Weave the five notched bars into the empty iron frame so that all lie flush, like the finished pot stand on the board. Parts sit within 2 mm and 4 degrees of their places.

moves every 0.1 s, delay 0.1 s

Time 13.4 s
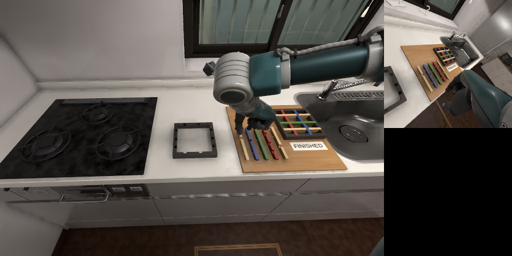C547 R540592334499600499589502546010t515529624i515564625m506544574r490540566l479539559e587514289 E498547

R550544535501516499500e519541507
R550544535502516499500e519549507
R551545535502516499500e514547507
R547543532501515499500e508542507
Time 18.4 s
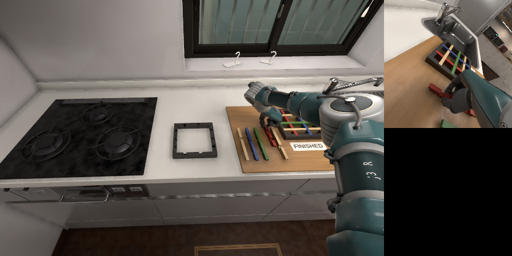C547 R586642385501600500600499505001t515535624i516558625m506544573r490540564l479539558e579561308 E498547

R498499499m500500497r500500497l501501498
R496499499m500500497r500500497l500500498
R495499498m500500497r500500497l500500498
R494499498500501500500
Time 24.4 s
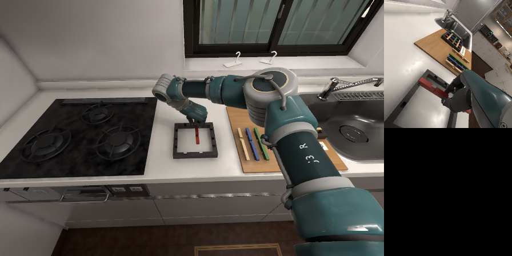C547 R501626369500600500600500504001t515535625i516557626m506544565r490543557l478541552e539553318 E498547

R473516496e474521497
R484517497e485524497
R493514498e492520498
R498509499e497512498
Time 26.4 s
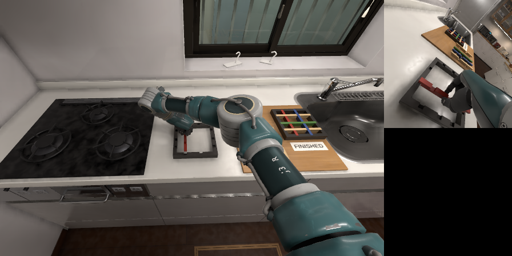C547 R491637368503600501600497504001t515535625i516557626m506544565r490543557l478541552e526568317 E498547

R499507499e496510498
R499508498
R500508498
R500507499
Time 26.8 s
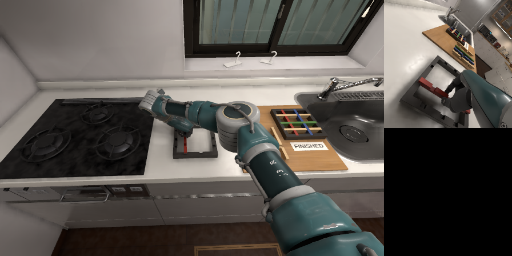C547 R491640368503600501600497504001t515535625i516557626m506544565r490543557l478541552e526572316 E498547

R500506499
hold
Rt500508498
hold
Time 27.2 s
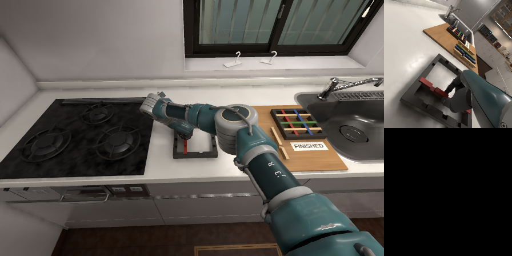C547 R491643368503600501600497504001t515535625i516557626m506544565r490543557l478541552e525573315 E498547

hold
Rt500504499i501496499
Rt501500500i500499500
R500498499t500499500i500501500
R500497499t500498500i500501500
R499494499t500498500i500502500
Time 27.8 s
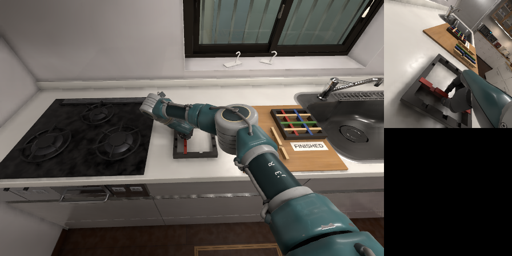C547 R491642368503600501600497504003t515533625i516558627m506544565r490543557l478541552e525573315 E498547

R500490498t500498500i499503500
R504481498t500495499i499507499m500499503r500500502l500499502
R510474498t500497499m500499505r500500504l501498503
R520474497i500504499m500500504r500498506l500498505
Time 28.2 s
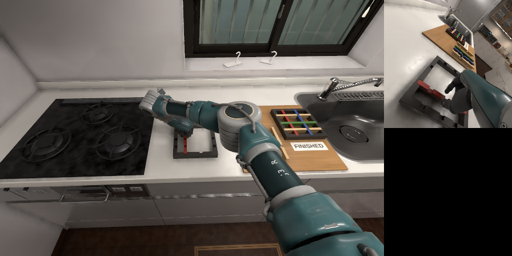C547 R492638368503600501600497504007t515530625i515562626m506544565r490543558l478541553e528571316 E498547

R532480496i500501500m500500502r500499504l500499504
R545489496499500500500m500500502l500500503e545486502
R555496495499500501500m500500502r500500502e550480500
R561499494m500500502l501500502e554479495
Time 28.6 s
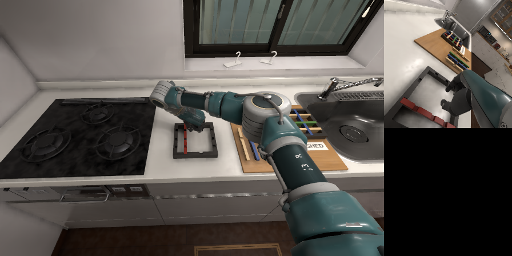C547 R505629367503600501600497504011t515529624i515565625m507543570r490541563l478539558e543565318 E498547

R563499493m500500502e554486490
R563500493m500500502r500499501e551493487
R562500494499500500500m500500502r500499501e549495483
R562500494499500501500m500500502e549496479
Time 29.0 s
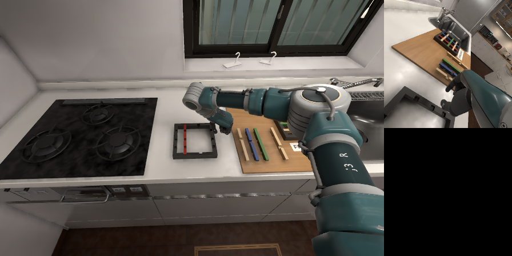C547 R532630365502600501600498504011t515529624i515565626m507543572r490541565l479539560e567559314 E498547

R562499494e545494478
R563500494
R563498495
R562499494500500500500
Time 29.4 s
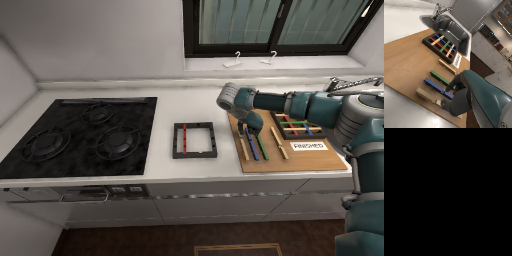C547 R559630363501600500600499504011t515529624i515565626m507543574r490540566l479539560e587556304 E498547

R559500494e530497473
R551501495
R541502496500500500500
R529504497
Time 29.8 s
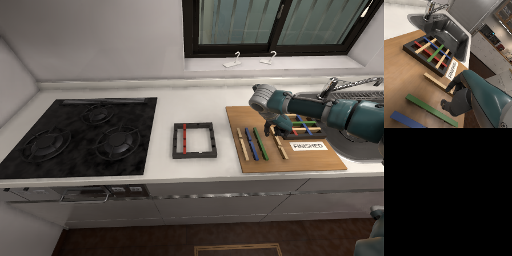C547 R584630362500600500600500504011t515529624i515565626m507543574r490540566l479539560e600555293 E498547

R518506498
R508506498
R501504498
R499501499
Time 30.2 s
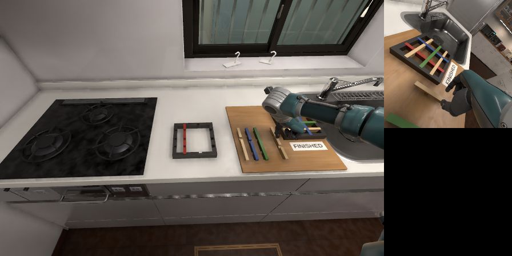C547 R594633361500600500600500504011t515529624i515565626m507543574r490540566l479539560e603557289 E498547

hold
R499499499
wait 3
R499503499
R499507498500501500500
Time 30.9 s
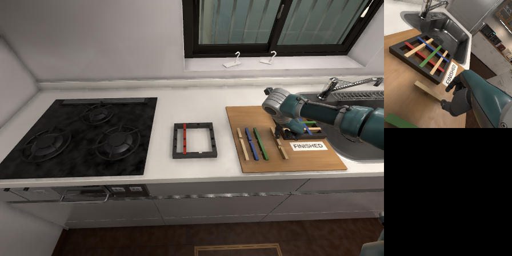C547 R594633361500600500600500504011t515529624i515565626m507543574r490540566l479539560e603557289 E498547

R498511498
R498513499
R499513499
R499511499
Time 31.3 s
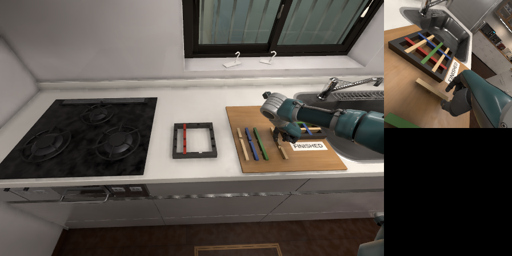C547 R594639361500600500600500503011t515529624i515565626m507543574r490540566l479539560e602559290 E498547

R499508499
R499505499
R499502499
hold
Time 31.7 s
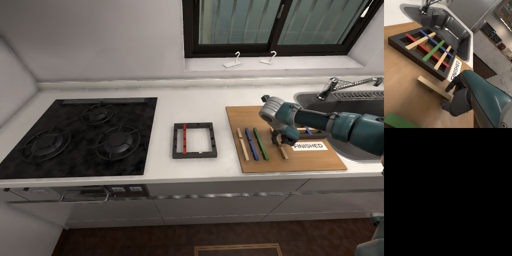C547 R594642361500600500600500503011t515529624i515565626m507543574r490540566l479539560e602561291 E498547

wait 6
Rt500504500i500495500
hold
Rt500504500i501494500
Rt500503500i501494500
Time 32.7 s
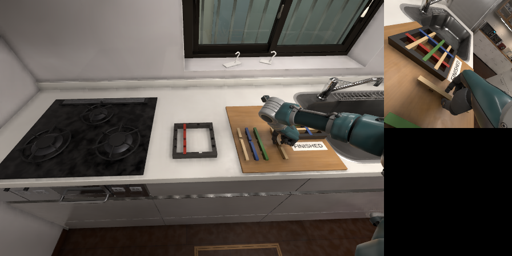C547 R594642361500600500600500503005t515532624i515561626m507543574r490540566l479539560e602561291 E498547

Rt500503500i501494500
Rt500503500
Rt500503499i500496498l500500499
Rt501506498i501492497m500500497r500500497l500500497
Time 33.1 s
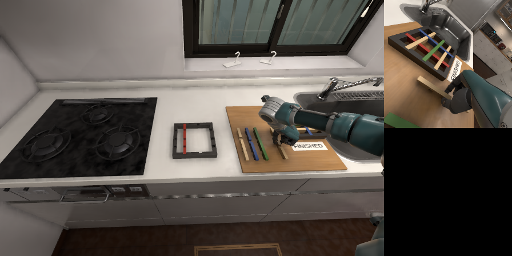C547 R594642361500600500600500503002t515533625i516557626m507543574r490540566l479539560e602561291 E498547

R498497499i501493497
R498492499t500508498i501492498m500500497r500500497l501500497
R498483499m500500497r500500497l501501497
R497473499500499500500m500500497
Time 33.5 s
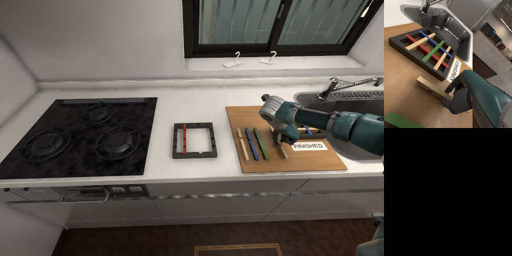C547 R593640361500600500600500503001t515534624i516556626m507543571r490540562l479539556e602561290 E498547

R491469500500496500500t501507498m500500497r500500497l500500498
R481471502500491500500m500500497r500501498l500501498
R469477505500485500500
R458486508500480500500m500501498r500501499
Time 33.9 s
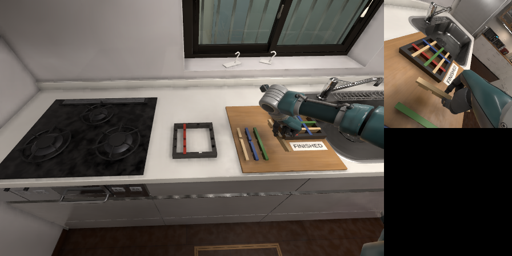C547 R588628362500600500599500513001t515534624i516556626m507543567r490541559l479540553e603556289 E498547

R449495509500476500500
R442498510500473500500m500501498r499501499l500501499e485495515
R439499511500471500500e481493518
R438498512501470500500e480496518
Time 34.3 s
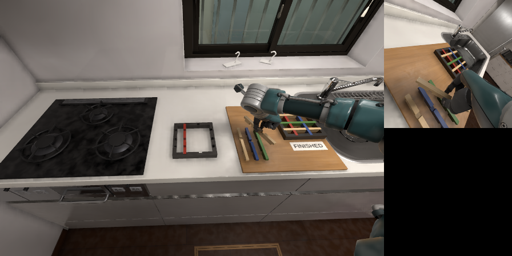C547 R565625366500600500588500548002t515534624i516556626m507545565r490542558l479541553e599554294 E498547

R438499511501470501500e480499517
R438499510500470501500
R439500510500470500500
R439499511500471501500e477502516
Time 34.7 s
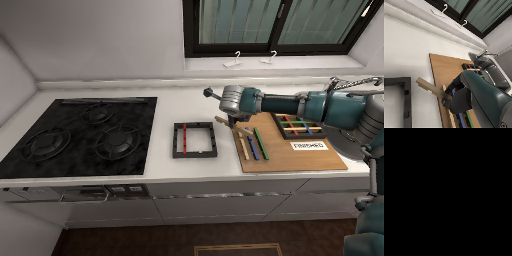C547 R539625371500600500558500582002t515534624i516556626m507545564r490542558l478542552e590552302 E498547

R439500512501471501500e475501516
R440501511501471501500e474501515
R447506509500474500500e475504513
R456510508501479501500e478509511
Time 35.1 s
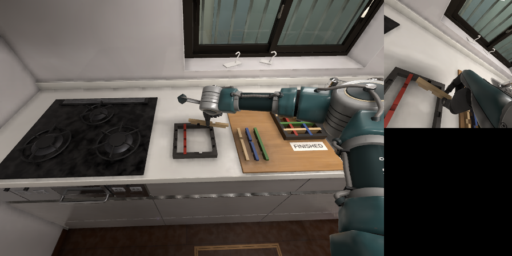C547 R513626376500600500518500598002t515534624i516556626m507545564r490542558l478542552e579553309 E498547

R467515506501485501500e482511509
R479519504501490501500
R489518501500495500500
R496511500500498500500
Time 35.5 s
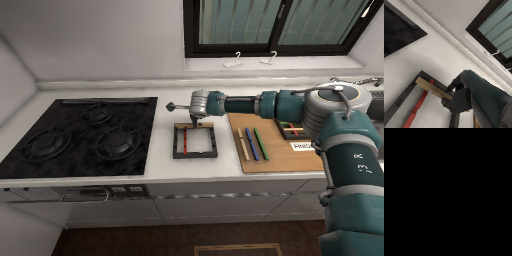C547 R501633379500600500498500600002t515534624i516556626m507545564r490542558l478542552e571557313 E498547

R499506499
hold
hold
hold
R499500500502501501500
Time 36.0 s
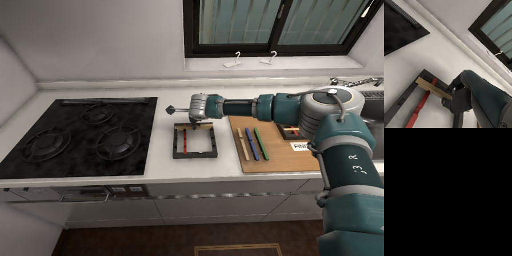C547 R501635379500600500497500600002t515534624i516556626m507545564r490542558l478542552e569559313 E498547

R500500501503502501500
R500502500503502501500
R500504500503501500500
R500506499
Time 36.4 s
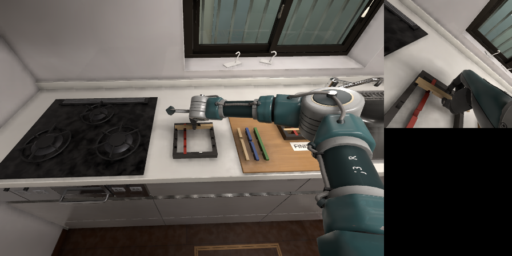C547 R501636380499600504499496600002t515534624i516556626m507545564r490542558l478542552e570560313 E498547

R499507499
R499507499
R499507499
R499507499
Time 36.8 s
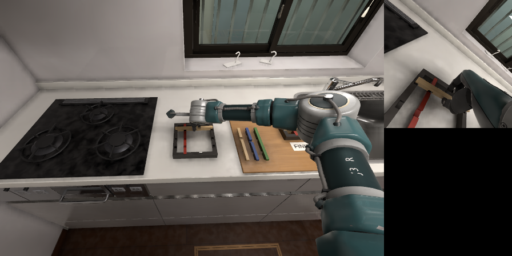C547 R501639380499600505499495600002t515534624i516556626m507545564r490542558l478542552e570562313 E498547

R499507499
R499506499
R499505499
R499503499
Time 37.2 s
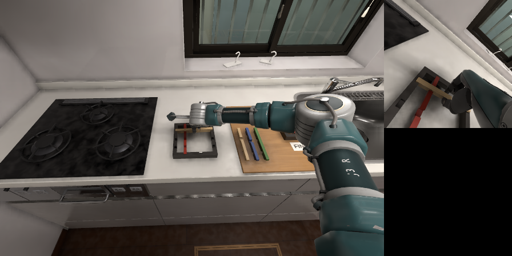C547 R501642380499600505499495600002t515534624i516556626m507545564r490542558l478542552e569564313 E498547

hold
hold
hold
R499498499t502506498i501495498
R499496499t500502500i500498500
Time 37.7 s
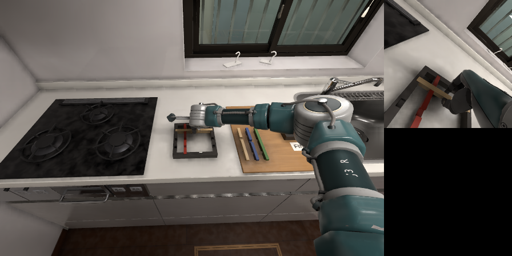C547 R501643380499600505499495600002t515533624i516556626m507545564r490542558l478542552e569565313 E498547

R499496499t500499500i500501500
R500496499t500499500i500501500
R500494499t500498500i500502500
R500490499t500498500i500502500e500492501
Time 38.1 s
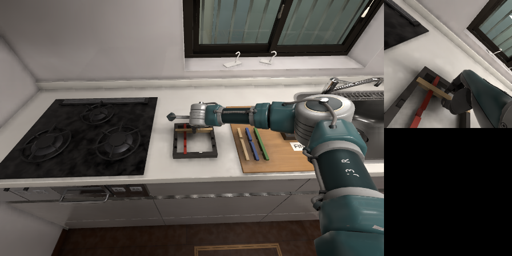C547 R501642380499600505499495600004t515532624i516557626m507545564r490542558l478542552e569564313 E498547

R502480497500497500500t500495500i499507500m500500502r500500501l500499501
R507472495499492500500t500497500i499507499m500498504r500499504l500498503
R518473492499484500500t500499500m500499503r500499504l500499502
R527481489499477500500t500501500m500498504r500500504l500500502
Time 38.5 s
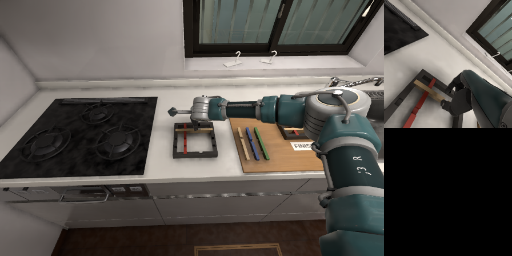C547 R503633379499600505494495600011t515528624i515563626m507544566r490541559l478540554e573558311 E498547

R531490487499474500500m500498504r500501503l500500502e535483479
R530496487499473500500r500500502e530481480
R529498487499472500500m499500502r500500502l501500502e527486480
R528499488499473500500
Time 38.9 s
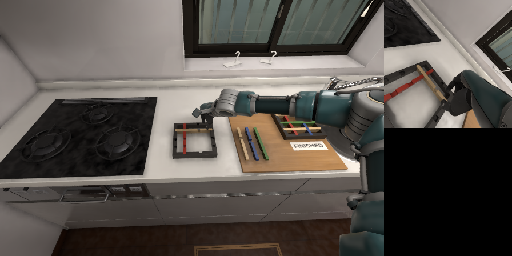C547 R515629374498600503458497591010t515528624i515565625m507541571r490541564l478540556e587551303 E498547

R527499489499475500500m500501501l500500502
R526500489499476500500m500501501r500499501l500500501e521519483
R526500488500476500500m500501501e520529482
R530500486500472499500i500499500m500501501r500499501l501499501e517535482
